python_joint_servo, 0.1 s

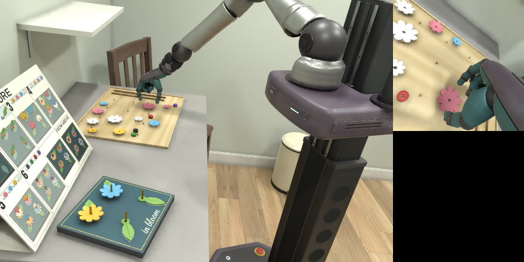R joints 85 75 31 76 -7 7 -47, 386 -522 868, 0 0 -100, 88 -48 0, 35, tips 15 12 124, 15 81 125, 7 43 74, -10 40 66, -21 39 59. Torso joints 830. Base. Camera 660 720 1429, -33 -82 -48, -94 31 11
arm.servo_j([1.481, 1.312, 0.543, 1.323, -0.118, 0.125, -0.829])
arm.gripper.move(0.035)
arm.move_thumb(0.015, 0.012, 0.124)
arm.move_index(0.015, 0.081, 0.125)
arm.move_middle(0.007, 0.043, 0.074)
arm.move_ring(-0.010, 0.040, 0.066)
arm.move_little(-0.021, 0.039, 0.059)
torso.move(0.830)
base.move(0.000, 0.000, 0.000)

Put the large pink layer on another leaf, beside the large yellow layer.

arm.servo_j([1.487, 1.322, 0.548, 1.307, -0.123, 0.134, -0.835])
arm.move_ring(-0.010, 0.040, 0.065)
